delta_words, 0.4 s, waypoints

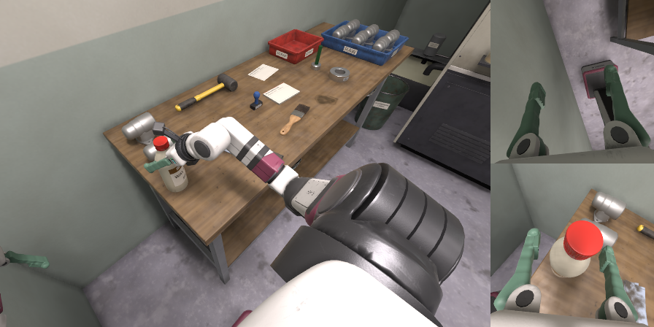R -232 476 434, -74 57 36, 43 0 90, 100. L -517 559 123, 0 100 0, 69 0 72, 100. Camera 626, 0 77 64, 100 0 0

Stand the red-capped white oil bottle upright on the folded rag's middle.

R down 17 L right 0
